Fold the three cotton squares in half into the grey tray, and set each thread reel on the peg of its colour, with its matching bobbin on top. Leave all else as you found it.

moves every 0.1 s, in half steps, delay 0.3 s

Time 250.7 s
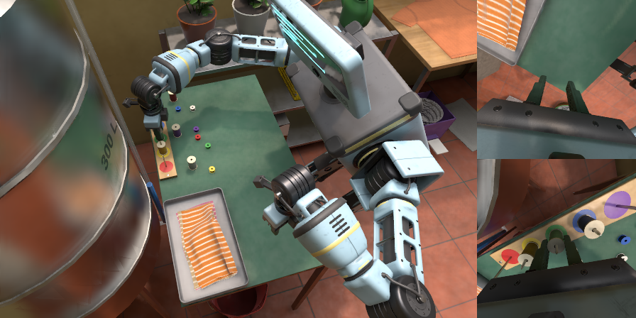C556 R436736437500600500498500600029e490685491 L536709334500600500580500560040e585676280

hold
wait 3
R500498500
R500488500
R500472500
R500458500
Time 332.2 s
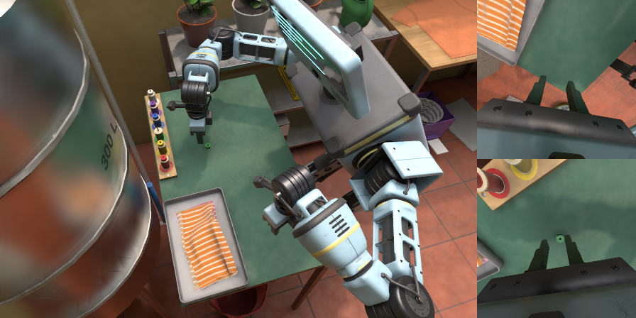C556 R477733429499600500499500600032e492690503 L536709334500600500580500560040e585676280

R501546502e501514502
R498538501
R500522500
hold
hold
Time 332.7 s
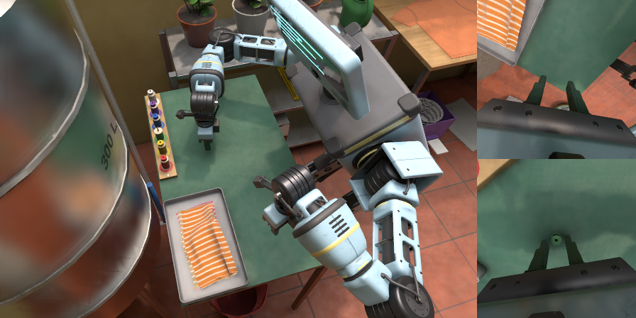C556 R480744430500600501499499600032e493694505 L536709334500600500580500560040e585676280

R500500500500500500497
hold
hold
R500500500500500500497
hold
R500500500500500500497
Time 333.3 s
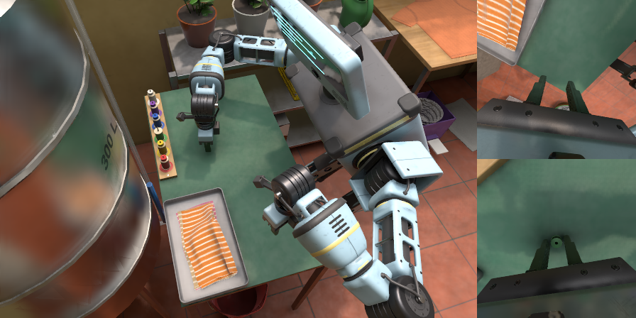C556 R480745430500600501499499600029e493695505 L536709334500600500580500560040e585676280

hold
R500500500500500500497
hold
R500500500500500500497
hold
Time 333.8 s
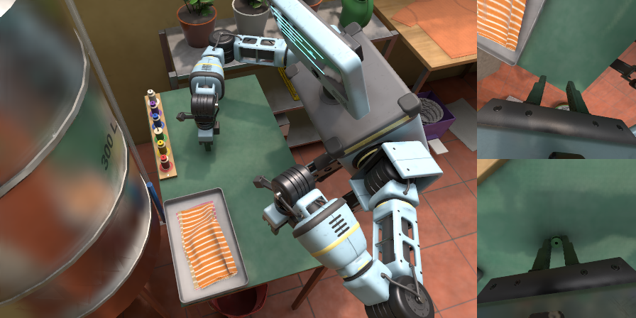C556 R480745430500600501499499600020e493695505 L536709334500600500580500560040e585676280

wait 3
R500482500
R498464501
R497450499
R496444501
R487442502
R476444504
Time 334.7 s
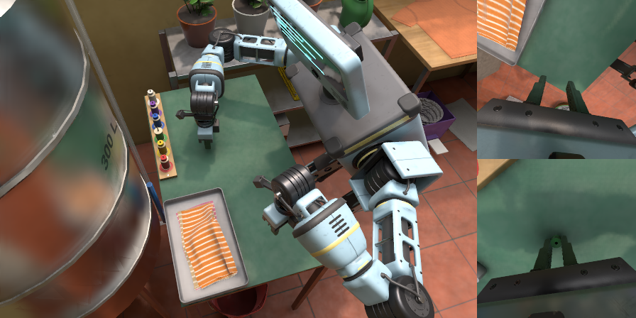C556 R479740430500600500499500600019e492692505 L536709334500600500580500560040e585676280

R458448507
R441456509
R434470509
R435486511500498500500
R433494512
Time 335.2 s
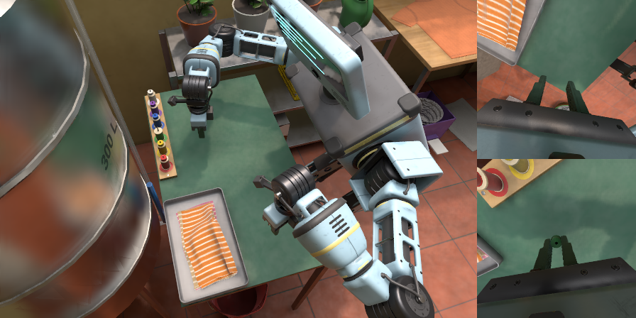C556 R472725431500600500499500600019e492685503 L536709334500600500580500560040e585676280

R430498511
R429500513
R430500511
R435502511
R439506510
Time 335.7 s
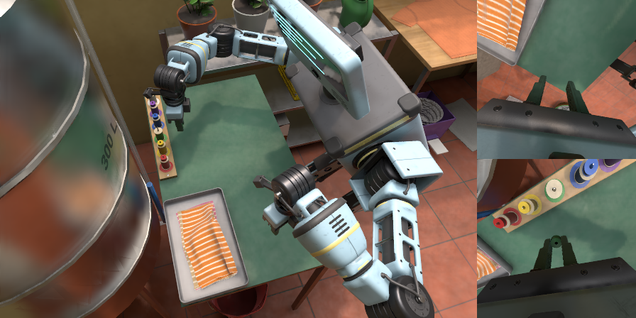C556 R453722434501600500498500600019e491684498 L536709334500600500580500560040e585676280

R451508507
R465508505
R481504504
hold
hold
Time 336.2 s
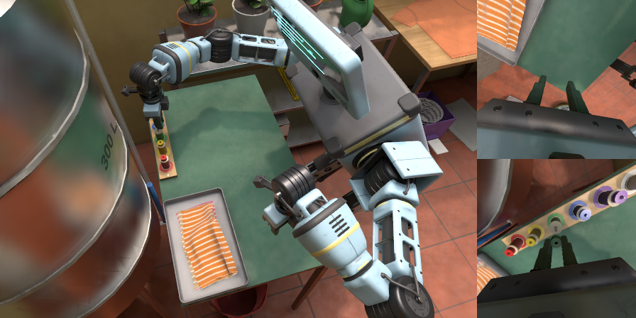C556 R438723437501600500498500600019e490683490 L536709334500600500580500560040e585676280

hold
R500502500
R502504499
R502506499498502501500
R500508500
R500510500500500500500
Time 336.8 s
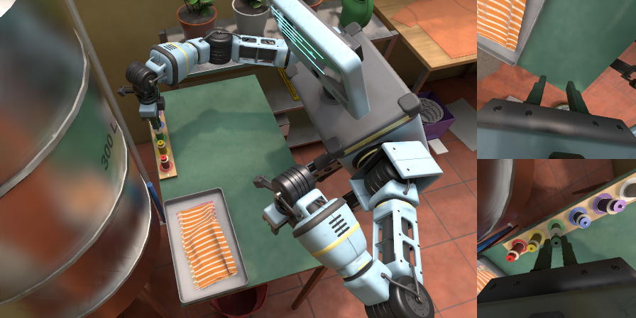C556 R436723437500600500498500600019e490683490 L536709334500600500580500560040e585676280

R500512500
R500512500
R500510500
R500510500
R500512500
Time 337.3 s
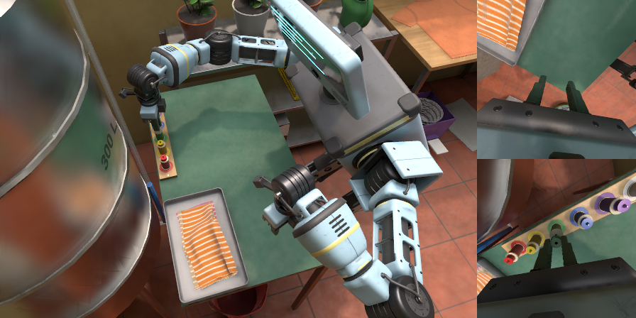C556 R436726437500600500498500600019e490685490 L536709334500600500580500560040e585676280

R500512500
R500508500
R500506500
R502506499
R502506499
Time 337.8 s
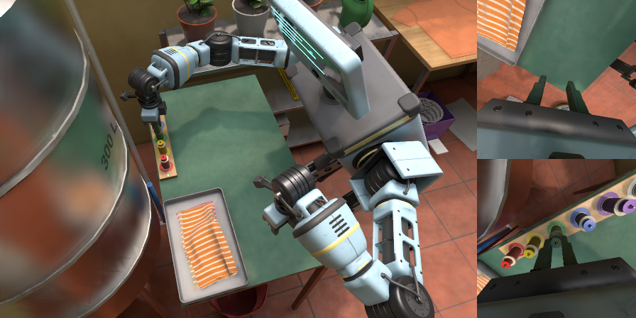C556 R436729437500600500498500600019e490686491 L536709334500600500580500560040e585676280

R500506500
hold
R500500500
hold
hold
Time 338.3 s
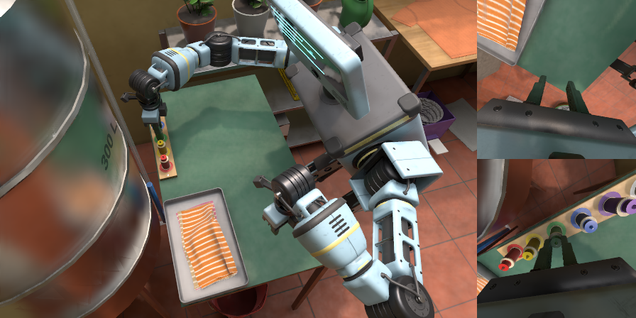C556 R436730437500600500498500600019e490687491 L536709334500600500580500560040e585676280

hold
hold
hold
R500500500500500500514
hold
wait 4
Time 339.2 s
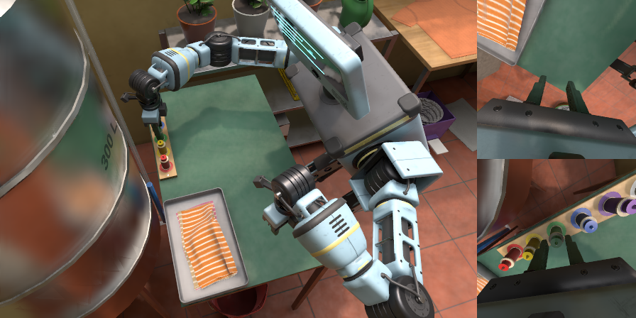C556 R436730437500600500498500600033e490687491 L536709334500600500580500560040e585676280

R500498500
R500490500
R501482497
R501476497
R500472500
R499480503
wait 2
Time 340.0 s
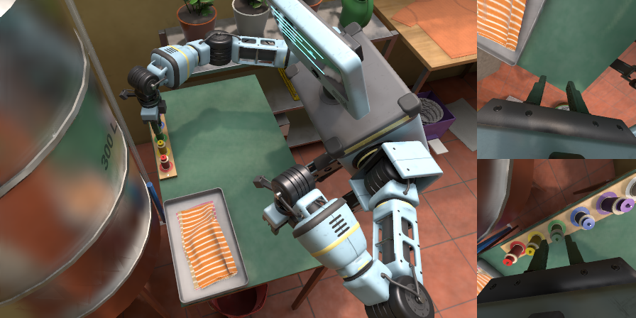C556 R436725437500600500498500600033e490684490 L536709334500600500580500560040e585676280

hold
R514490500500500500503
R531478503500500500509
R548470503
R561466504501500497505
R568464504e511476541
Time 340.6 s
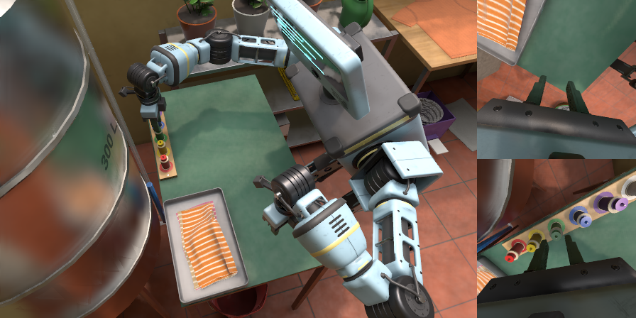C556 R438723437500600500498500600042e490683493 L536709334500600500580500560040e585676280

R572464502500500500505e512462543
R574466502e516458538
R576466501499500498505e515464533
R576470501
R576472501501500497506
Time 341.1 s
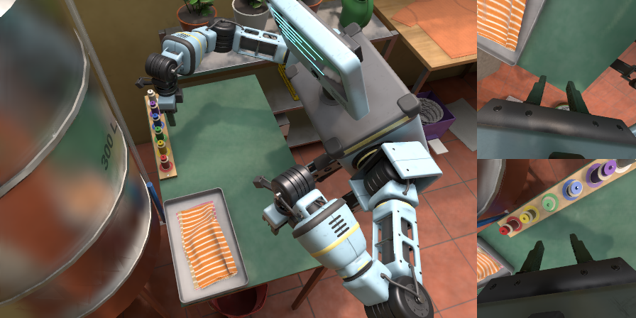C556 R456713438499600500498500600052e493676504 L536709334500600500580500560040e585676280

R579474499
R580474496500500500504
R578478497
R574482498499500498503e508482509
R561488497e507482507
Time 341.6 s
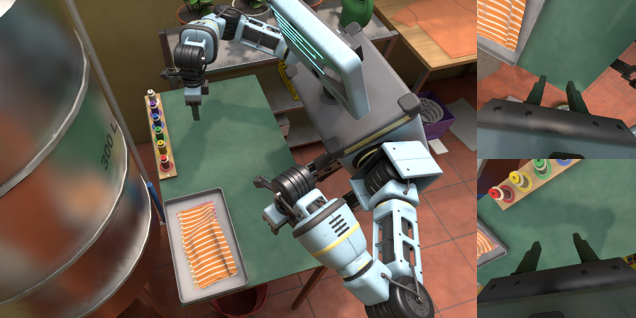C556 R477706438500600500498500600067e496671510 L536709334500600500580500560040e585676280

R545492498
R525496497
hold
hold
R500500500
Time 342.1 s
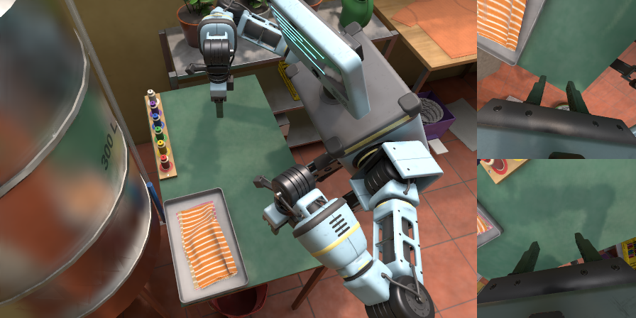C556 R494702438500600500498500600070e498668511 L536709334500600500580500560040e585676280

L498500501500500500496
L487500506500502500500
L471502515498506501490
L457506522499508503500
L448510526499508503483
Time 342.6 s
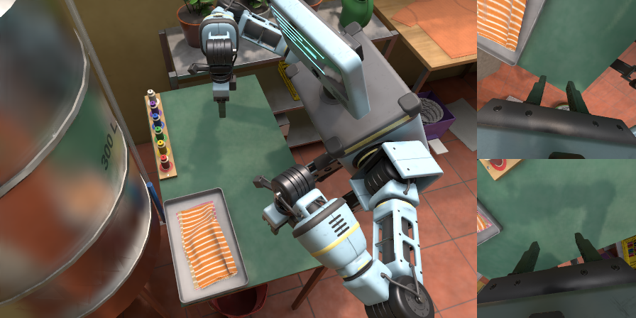C556 R494702437500600500498500600070e498668511 L535709335500600500580500560040e583676281

L442512528499510503500
L439516527498512504493
L438520526498512504500
L439522525498512504493
L441522524498512504500e457504525
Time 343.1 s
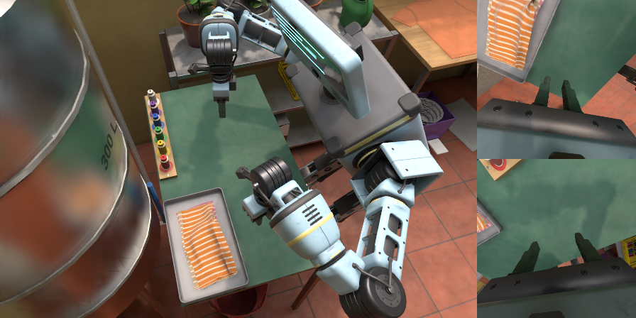C556 R494702437500600500498500600070e498668511 L520712342498600499585502552016e569676286

L444524521499512503491e461504524
L444526521501512504500e462506526
L445528518499512506500
L446530517499512506500
L448534516498512504500
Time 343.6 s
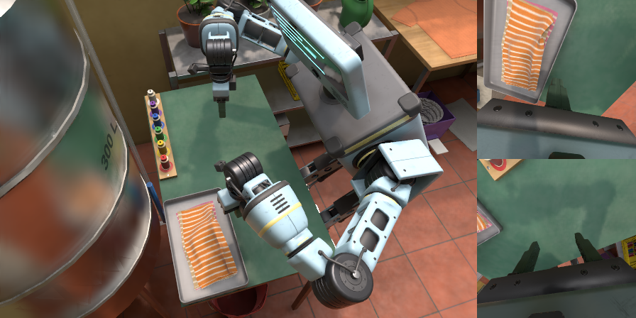C556 R494702437500600500498500600070e498668511 L504719348495600498591505542000e557677294

L450538512499512503500
L455538509499512503500
L466532507501510504500
L476524507499508503500
L488512503499504503500
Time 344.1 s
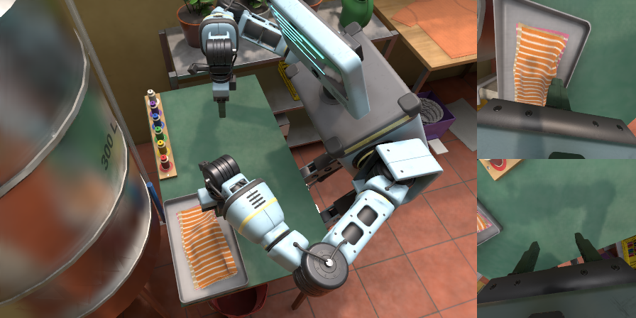C556 R494702437500600500498500600070e498668511 L490729351492600497595508531000e549682300

L496504501
hold
hold
hold
L500506500
L500510500
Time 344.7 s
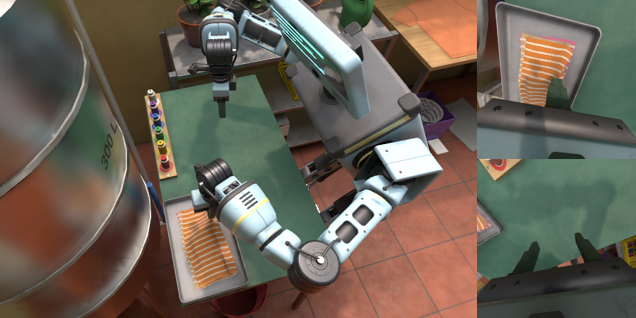C556 R494702437500600500498500600070e498668511 L486732352490599497596510527000e547684301

L500512500
L500510500
L500510500
L500510500
L500510500
L502510499
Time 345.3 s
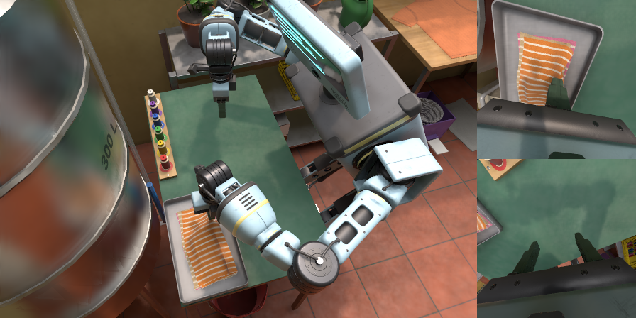C556 R494702437500600500498500600070e498668511 L486734352490599497596510527000e547686301

L503512501
L501512502e500498500
L500510500
L500508500
L502512499
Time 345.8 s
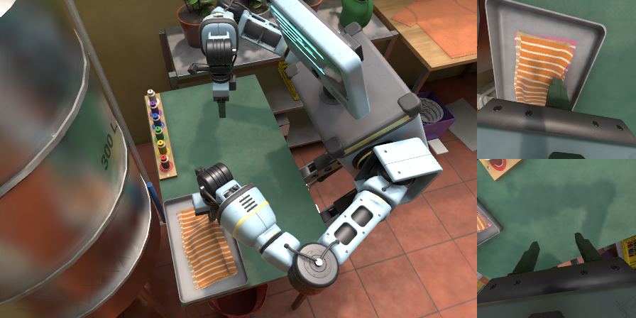C556 R494702437500600500498500600070e498668511 L487738352490599497596510527000e547687301

L500512500
L500510500
L501510502
L503510501
L500510500
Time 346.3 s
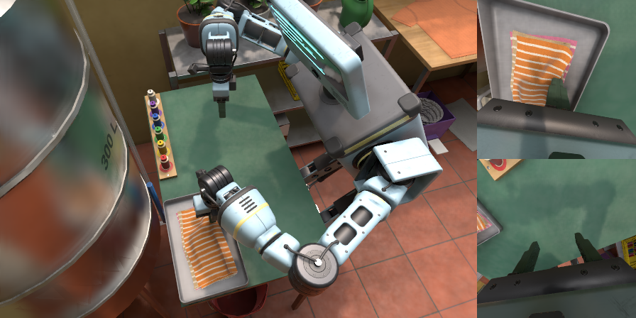C556 R494702437500600500498500600070e498668511 L487740352490599497596510527000e547688301

L500512500
L500512500
L500512500
L500510500
L503506501
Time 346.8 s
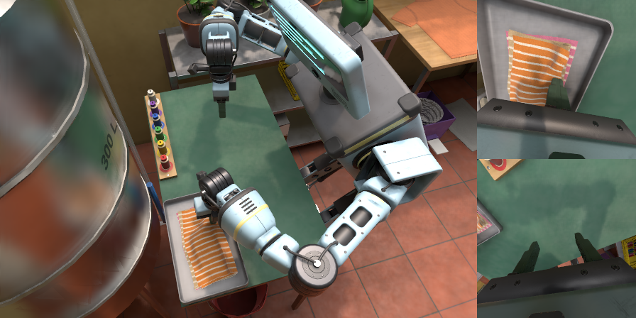C556 R494702437500600500498500600070e498668511 L487743352490599497596510527000e547689301

hold
L500500500
hold
hold
L500494500
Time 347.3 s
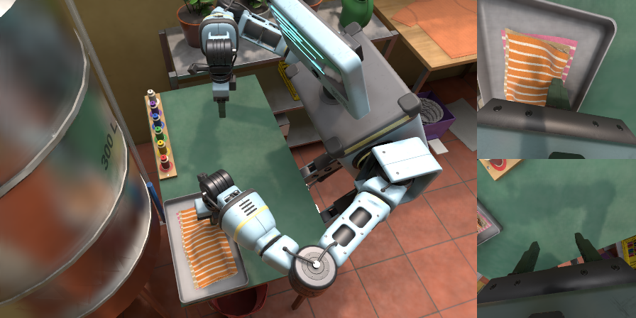C556 R494702437500600500498500600070e498668511 L487745352490599497596510527000e547690301

L500488500
L500482500
L500478500
L500474500
L500470500
L503464501
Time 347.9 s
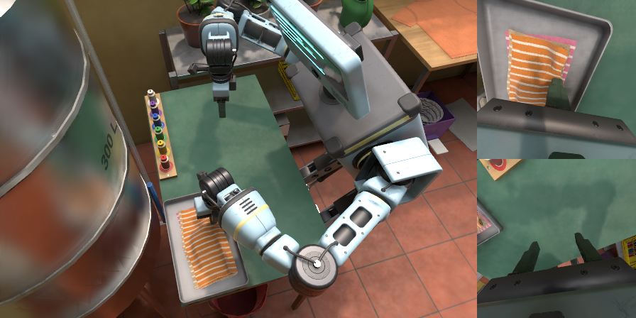C556 R494702437500600500498500600070e498668511 L487741352490599497596510527000e547688301

L504458502
L506454501e499474503
L506458501e501472502
L503474501
hold
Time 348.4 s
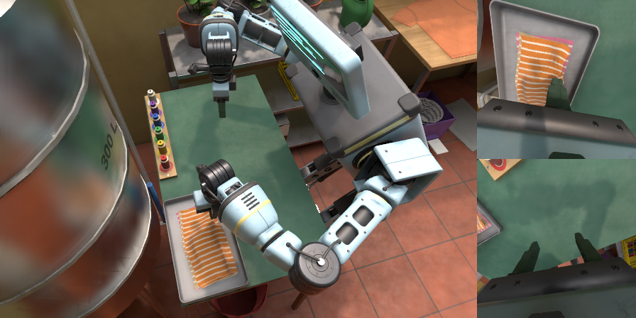C556 R494702437500600500498500600070e498668511 L488731353490599497596510527000e548683301

L500500500
hold
L503500501500500500510
L518492498500500500508
L534484493500500500518
L552474491
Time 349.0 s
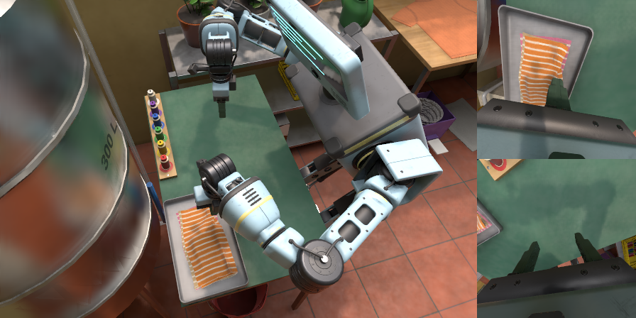C556 R494702437500600500498500600070e498668511 L489728353490599497596510527000e548681301

L564468490500500500518
L571466490
L571466490499500498511
L573466489e542476476
L573466489499500498512
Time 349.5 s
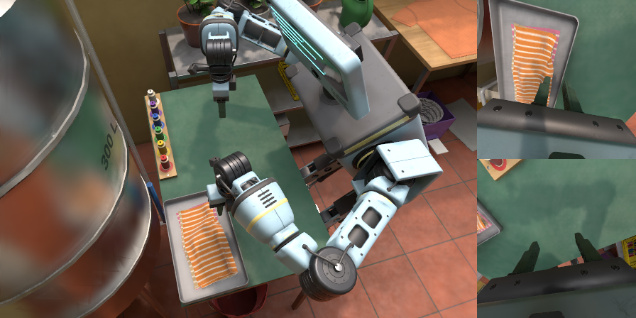C556 R494702437500600500498500600070e498668511 L501721351490599497596511527029e556679294

L573466489
L571464490501500497511
L571466490
L568468490500500500507
L556474490500500500500
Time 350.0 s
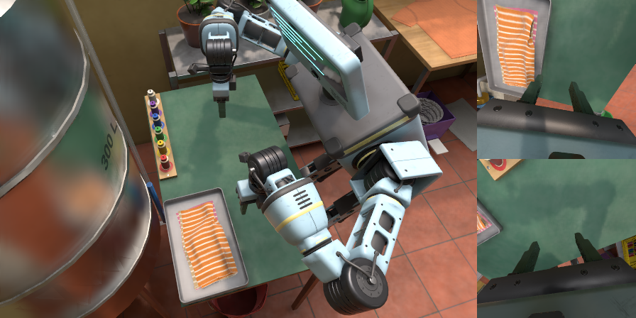C556 R494702437500600500498500600070e498668511 L521712348490599497596510527059e568674287

L540480494
L520490498
hold
hold
L500500500
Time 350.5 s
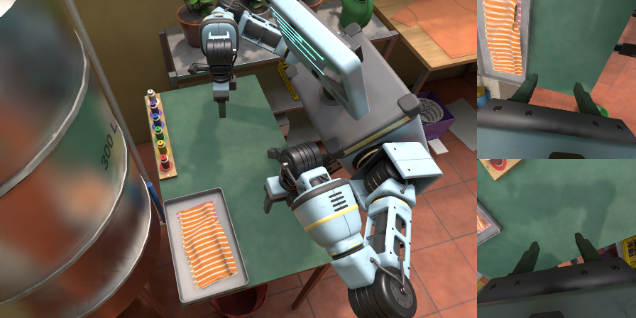C556 R494702437500600500498500600070e498668511 L536705346490599497596510527070e577672284

hold
hold
hold
hold
hold
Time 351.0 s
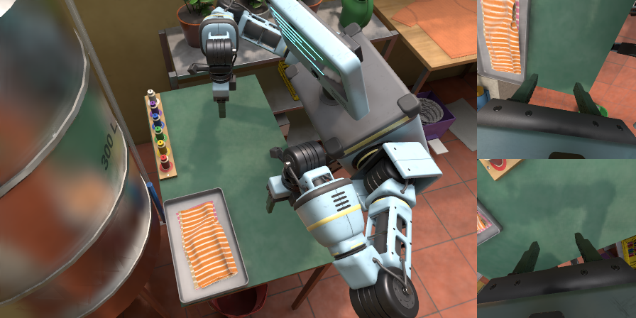C556 R494702437500600500498500600070e498668511 L536704346490600497596510527070e577672284

hold
hold
hold
hold
hold
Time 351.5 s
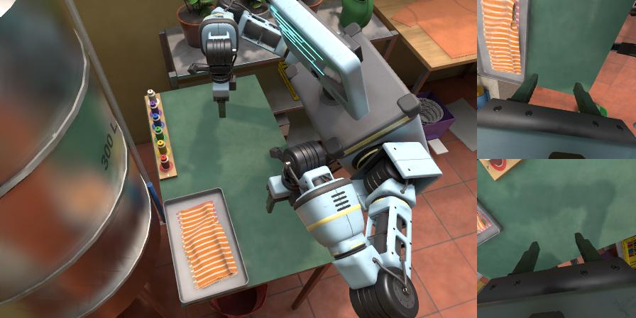C556 R494702437500600500498500600070e498668511 L536704346490600497596510527070e577672284

done
